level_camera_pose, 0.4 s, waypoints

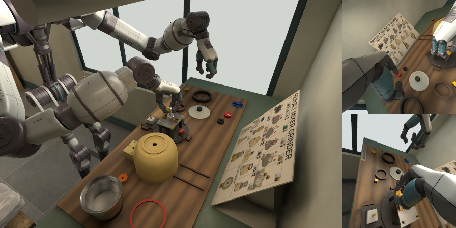R -18 515 691, 0 100 0, 90 0 43, 14, tips 22 41 153, 34 75 154, 9 76 155. L 159 433 845, 0 100 1, -50 -1 86, 13, tips 24 -35 133, 26 -82 136, 9 -55 92. Base. Camera 629, -1 62 78, 100 2 0
R495629423500600500590500543014t500500500i500500500m500500500 L540608461500600501450499586013t500500500i500500500m500500500 B500500500

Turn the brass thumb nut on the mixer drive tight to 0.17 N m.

R496629423500600500600500504000t502522493i498489497m499486495 L540608461500600501450499586014i500499500
